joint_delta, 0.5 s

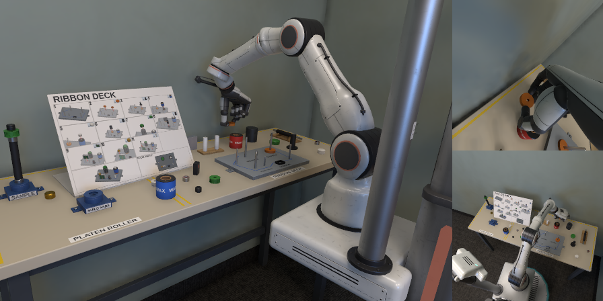R joints 10 36 77 -62 67 70, 743 -240 78, 2 -4 -100, 23 -97 4, 22, tips 24 37 154, 24 97 156, 9 64 90, -14 60 80, -31 59 73. Torso joints 428. Base. Camera -260 811 450, 66 -68 -32, -70 -71 5

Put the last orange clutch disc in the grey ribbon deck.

R449350686472569593485t501507498i501495498m500500499r500502499l501500500 B500500500
